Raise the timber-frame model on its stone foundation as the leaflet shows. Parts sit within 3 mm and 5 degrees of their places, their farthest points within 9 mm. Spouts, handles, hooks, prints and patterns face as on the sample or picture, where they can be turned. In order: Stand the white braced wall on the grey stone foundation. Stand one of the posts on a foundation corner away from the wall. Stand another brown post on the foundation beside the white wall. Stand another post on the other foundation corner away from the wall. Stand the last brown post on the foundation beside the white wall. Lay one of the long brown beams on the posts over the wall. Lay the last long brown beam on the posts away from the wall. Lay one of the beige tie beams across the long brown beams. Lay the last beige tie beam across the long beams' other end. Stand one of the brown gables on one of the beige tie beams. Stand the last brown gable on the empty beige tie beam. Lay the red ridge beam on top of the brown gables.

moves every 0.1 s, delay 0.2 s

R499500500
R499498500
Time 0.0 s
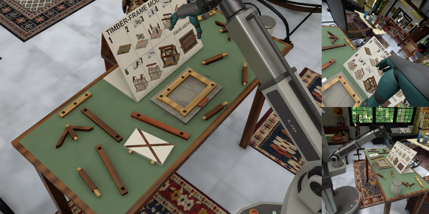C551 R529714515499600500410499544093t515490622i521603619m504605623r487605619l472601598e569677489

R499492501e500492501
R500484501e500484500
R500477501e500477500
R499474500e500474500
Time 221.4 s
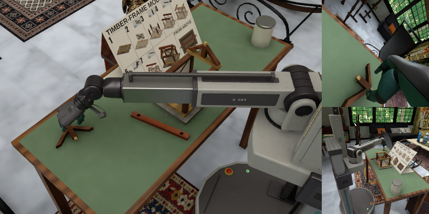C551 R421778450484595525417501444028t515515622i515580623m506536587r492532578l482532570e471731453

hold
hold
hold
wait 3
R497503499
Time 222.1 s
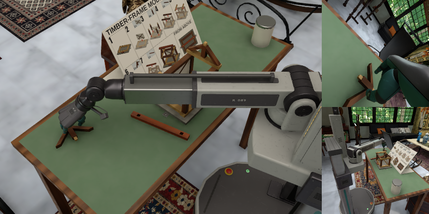C551 R421780450483595525418500443028t515515622i515580623m506536587r492532578l482532570e472733453

R496504498
R496504498
hold
hold
hold
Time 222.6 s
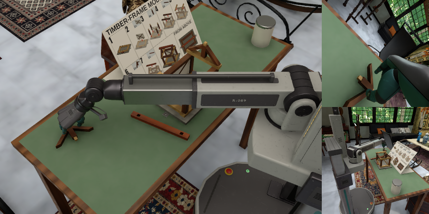C551 R420780450483595525418500443028t515515622i515580623m506536587r492532578l482532570e471733453

R499503500i500502500
R499508499t500503500i500501500
R499514499500500501500t500507500i500498500
R499520499t500510500i500493500
R499524499500500501500t500509500i500493500
R499522499i500493500
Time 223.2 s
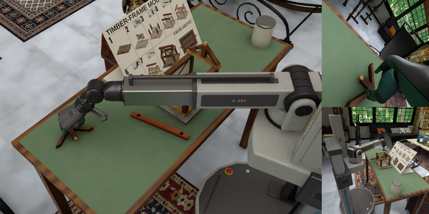C551 R420783450482595525418500443024t515519622i515579623m506536587r492532578l482532570e471737453

R499518499t500506500i500493500
R499514499t500508500i500492500
R499509499i500492499
Ri501493499
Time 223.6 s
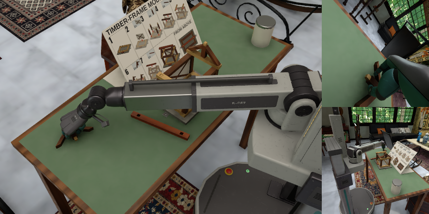C551 R420791449482595525418499443011t515528622i515570623m506536587r492532578l482532570e472743453

Rt501505499
Rt501503499i500500501
R498504500t502508497i500496499m500499497r500499497l501500499
Rt502512495i501491498m500498496r500499496l501499496
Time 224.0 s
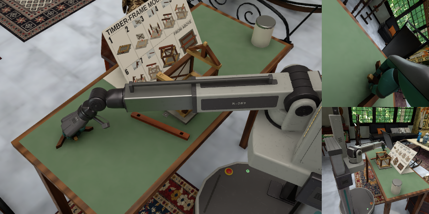C551 R421792449482595525418499443004t514532622i516565623m506536587r492532578l482532570e472744452

Ri501489498m500498496l502499496
Rm500498496r500499496l502499496
Rt502510497m500498496r500499496l502500496
Rm500498496r500499496l501499496
Rm500499496r500499496l501499496
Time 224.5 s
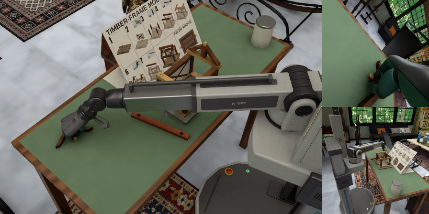C551 R420792449481595525418499443001t514533621i515564622m506534581r492530574l483531565e472744453

R499502499m500499496r500499496l500499496
R499498500m500499496r500499496
R499493500500499500500t502510497i501493498m500499496r500499496l500500498
R501489500501497499500t501506498i500497499m500499496r500499496l500501498
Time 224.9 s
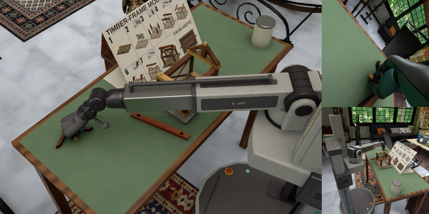C551 R420792449481595525418499443000t514532622i516563622m507532577r492529569l484530560e472743453

R503487500502495498500t501505499i500498500m500501498r500500497l500501500
R505488502503491496500t501504499m500501500r500501499l500501502
R507490503504488495500t501503499i501496499m500501502l500500504
R509493503504485495500t500504499i501494499r499501501
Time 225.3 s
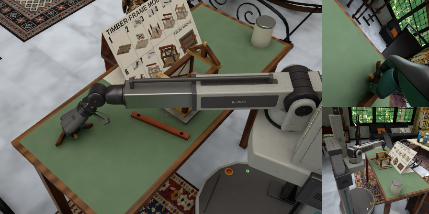C551 R422786450482595526423503437001t515533622i515566623m507532574r492529566l483531558e472738454

R510496502504483494500t500503499
R510498503504483494500t500504499i500496499
R510498503503482495500t500506498i500495499r500500499
R510498503502482495500t500504499i500496500
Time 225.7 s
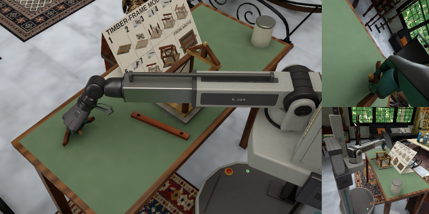C551 R427783451483594528442513419001t515533622i515565622m507533575r492529568l483531561e470733457

R510499503502482496500t500505498i501495499r500500498
R509500502501482496500t501506498i501493499m500500499r500500497l501500500
R509500502500482496500t501505499i501494499m500500498l501500499
R509499502500482497500t500505499i500495499m500500499r500500498l501500500
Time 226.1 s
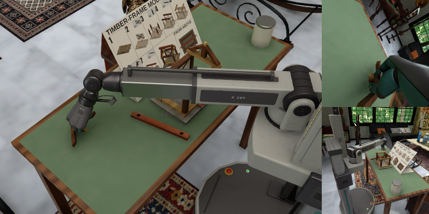C551 R431782452481595526463517409001t515533622i516565622m507533575r492529568l483531561e469731461

R509499503499482498500t500506499i500494499
R509500502498482498500t500505498i500496499
R509500502498482498500t501506498i501494499
R509500502497482498500t501507498i501492499m500500499r500500498l501500500
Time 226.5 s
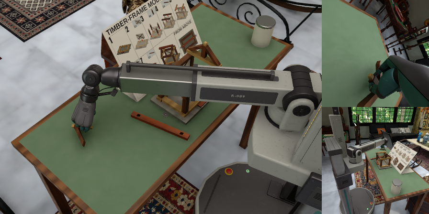C551 R436781453477595519489517402001t514533622i515565623m507533574r492529567l483531560e468730466

R508501502497482499500t501506498i501494499
R508501502496482499500t501507498i501493499m500500498r499500497l501500499
R508501502495482500500t501506498i501495499
R508501502495482500500t501507498i501493499
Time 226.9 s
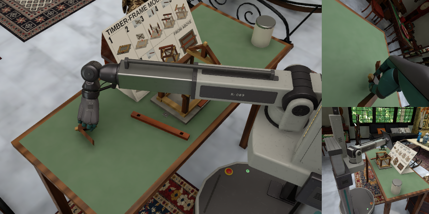C551 R440780454474596507518512402001t514533622i516564622m507533573r492529566l483530559e466730470

R508502502494482500500t501509497i501492498m500500498r500500498l501500500
R508503503494483500500t501510497i501491498l501500499
R507503503493484501500t501511497i501490498r500500498
R506503501494486501500t501509497i501492498m500500499
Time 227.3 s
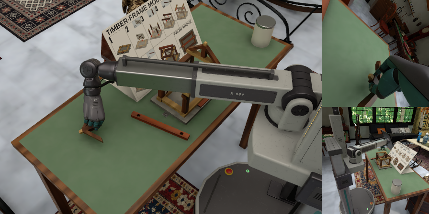C551 R444780454473596494540505408001t515533622i516564622m507533571r492529565l483530558e464732475

R504503501495489501500t500505499i500495499
R502503501497493500500t500503499i501496499m500500502r499500500l501501502
R501503501498496500500m500500504r499500502l501501504
R499502500499498500500m500500504
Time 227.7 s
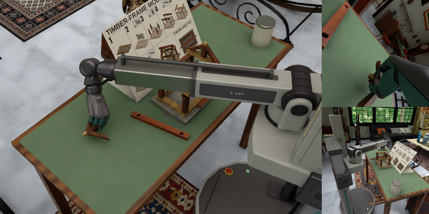C551 R446781454473595483554500416001t514533622i515565622m507533571r492529564l483530557e463734478

Rm500500503r500500502l501500504
hold
hold
B502504500
B508513500
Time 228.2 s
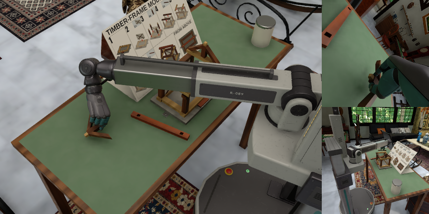C551 R446781454473594481556499417002t514532622i516564622m507533575r492529568l483531561e462734478

R498503499 B513523500
B514525500
B509516500
hold
